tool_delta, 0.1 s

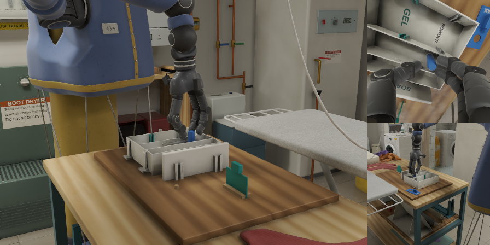R 13 320 1170, 6 100 4, 69 -7 72, 30, tips 0 -27 176, 15 26 178, -15 26 178. Camera 429, 0 25 97, 100 1 0

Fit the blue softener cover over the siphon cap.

R502505480500500500496t500504500i500497500m500496500
